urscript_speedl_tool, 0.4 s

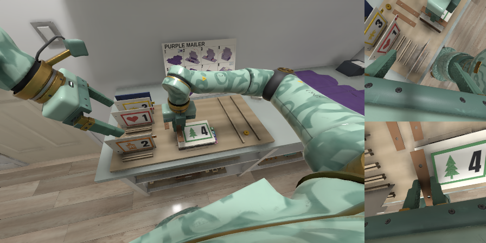R -14 401 289, -2 100 0, 98 2 18, 21. L -183 239 210, 40 88 24, 51 0 -86, 110. Base. Head -21 51. Camera 505, 0 78 63, 100 0 0

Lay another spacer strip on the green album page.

speedl(in_tool([0.000, -0.002, 0.039, 0.02, 0.02, 0.00]), a=5) # right
rq_move(254) # right
speedl(in_tool([0.000, 0.000, 0.000, 0.00, 0.00, 0.00]), a=5) # left
rq_move(0) # left
set_base([0.000, 0.000, 0.000])
set_head([0.00, 0.00])
